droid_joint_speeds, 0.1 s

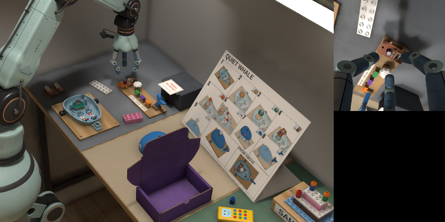R joints -17 23 94 -4 52 17, 477 146 91, 0 0 -100, 100 3 0, 43, tips 0 -28 151, 26 15 149, -26 16 150. Torso joints 166. Base. Camera -413 -1255 1204, 49 62 -62, 81 -58 6

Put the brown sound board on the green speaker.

[0.00, 0.00, 0.00, 0.00, 0.00, 0.00, 0.82, 0.000, 0.000, 0.000, 0.000, 0.000, 0.000, 0.000, 0.000, 0.000, 0.000, 0.000, 0.000, 0.00]
